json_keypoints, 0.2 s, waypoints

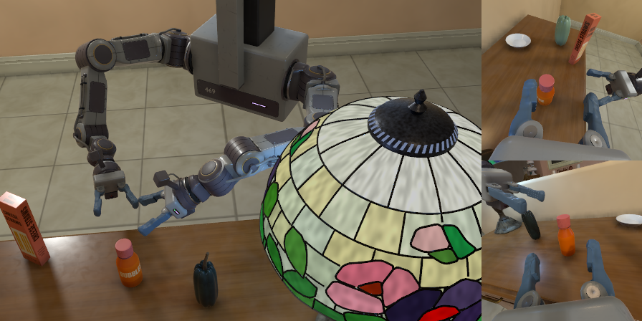R 561 -63 113, 66 75 -12, 76 -65 10, 72. L 596 54 178, 53 -71 -47, -81 -58 -3, 72. Base. Camera 1141 577 983, -66 -35 -67, -46 89 -1
{"right": {"points": [482.7, -152.5, 126.9, 526.6, -33.2, 108.0, 596.1, -92.8, 117.6]}, "left": {"points": [532.7, 139.4, 234.3, 558.7, 27.6, 176.6, 633.3, 81.4, 179.3]}, "base": [0.0, 0.0, 0.000]}

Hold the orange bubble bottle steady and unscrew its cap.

{"right": {"points": [489.4, -126.6, 119.2, 544.1, -10.9, 108.3, 607.7, -77.3, 110.5]}, "left": {"points": [534.7, 140.3, 231.5, 564.7, 27.9, 176.7, 637.0, 84.8, 176.8]}}
